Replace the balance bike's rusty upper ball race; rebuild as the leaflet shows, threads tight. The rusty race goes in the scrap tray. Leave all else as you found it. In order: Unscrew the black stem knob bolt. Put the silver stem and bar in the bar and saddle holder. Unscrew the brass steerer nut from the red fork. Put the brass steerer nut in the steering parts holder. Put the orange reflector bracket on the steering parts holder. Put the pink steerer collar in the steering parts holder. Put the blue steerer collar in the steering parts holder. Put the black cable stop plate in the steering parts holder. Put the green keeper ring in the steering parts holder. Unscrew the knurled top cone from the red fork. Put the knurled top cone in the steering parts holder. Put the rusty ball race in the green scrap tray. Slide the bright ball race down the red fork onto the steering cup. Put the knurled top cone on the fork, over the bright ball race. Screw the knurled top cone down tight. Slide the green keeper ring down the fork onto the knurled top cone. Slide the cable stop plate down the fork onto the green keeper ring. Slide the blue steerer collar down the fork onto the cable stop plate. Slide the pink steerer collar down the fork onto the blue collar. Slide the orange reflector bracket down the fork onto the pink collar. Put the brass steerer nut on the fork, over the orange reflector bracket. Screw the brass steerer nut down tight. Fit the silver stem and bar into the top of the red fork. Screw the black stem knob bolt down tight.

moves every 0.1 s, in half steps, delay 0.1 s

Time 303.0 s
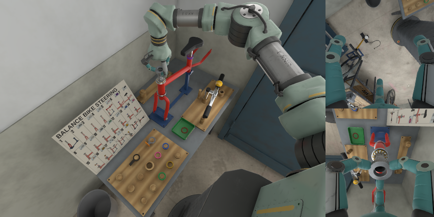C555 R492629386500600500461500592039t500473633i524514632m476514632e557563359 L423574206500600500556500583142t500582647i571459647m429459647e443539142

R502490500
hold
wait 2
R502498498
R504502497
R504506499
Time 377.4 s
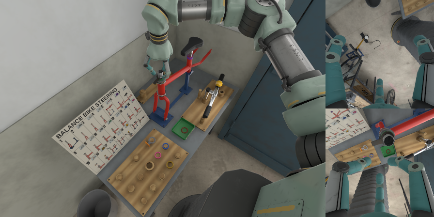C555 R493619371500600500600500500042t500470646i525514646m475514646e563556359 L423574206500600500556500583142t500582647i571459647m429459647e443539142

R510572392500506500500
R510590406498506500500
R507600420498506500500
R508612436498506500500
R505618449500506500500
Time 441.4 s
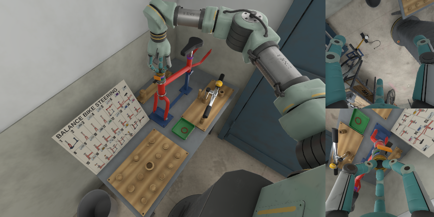C555 R491625386500600500419500559015t500485647i513508647m487508647e557568359 L423574206500600500556500583142t500582647i571459647m429459647e443539142

hold
Rt500496502i503500500m499500501
R502504498500500500500t500495502i503501500m498501501
R502498498500496500500
R502494498500486500500t500494502m497501501
R504490497500474500500t500498501i500501500m499500500
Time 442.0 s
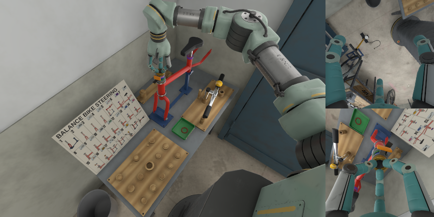C555 R491625386500600500419500559016t500484647i515508646m487508647e557567359 L423574206500600500556500583142t500582647i571459647m429459647e443539142

R504492497500448500500t500501500i498500500m501499500
R504492497500422500500
R504494497500396500500t500503499i498499500
R502496498500380500500
R502498498500372500500
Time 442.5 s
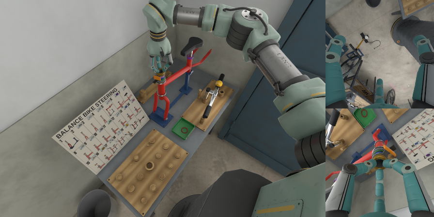C555 R491624386500600500402500520016t500484647i514508646m487507647e557566359 L423574206500600500556500583142t500582647i571459647m429459647e443539142

R502498498500368500500
R502496498500368500500
R504498497500366500500
R504498497500366500500
R504498497500366500500
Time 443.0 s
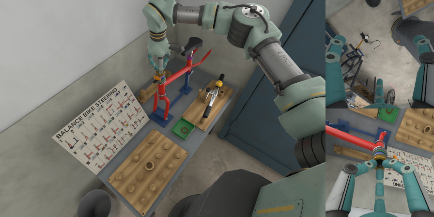C555 R491625386500600500429500430014t500485647i513508646m487507647e557563359 L422574206500600500556500583142t500582647i571459647m429459647e443539142

R502496498500368500500
R502498498500368500500
R502498498500368502500
R504498499500366500500
R504496499500366500500
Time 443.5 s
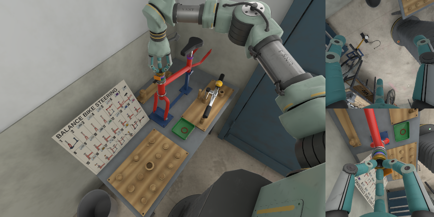C555 R491625386500600500510500400014t500485647i513508646m487507647e557561358 L423574206500600500556500583142t500582647i571459647m429459647e443539142

R502496500500366500500
R502496498500368500500
R501498496500368500500
R502498498500368500500
R502498498500366502500
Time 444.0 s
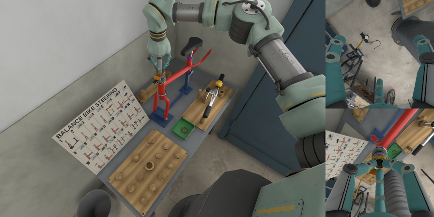C555 R491624386500600500589500454014t500485647i513508646m487507647e557560358 L423574206500600500556500583142t500582647i571459647m429459647e443539142

R502496498500366502500
R504498497500366500500
R504498497500366500500
R504498497500368500500
R502496500500368500500
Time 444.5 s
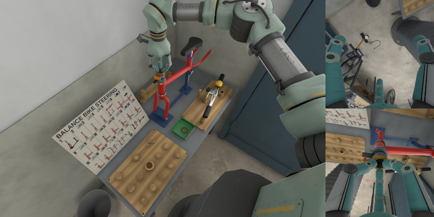C555 R491625386500600500581500558014t500485647i513508646m487507647e556558358 L423574206500600500556500583142t500582647i571459647m429459647e443539142

R502496498500368500500
R502496498500366500500
R504498497500372500500
R504502497500398500500
R502506498500428500500
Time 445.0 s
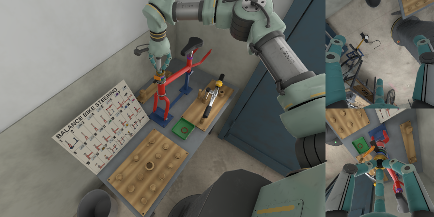C555 R491624386500600500496500600014t500485647i513508646m487507647e556557357 L422574206500600500556500583142t500582647i571459647m429459647e443539142

R502512498500460500500
R502514500500480500500
R504512499500496500500
R504512499500512500500
R504512501500538500500
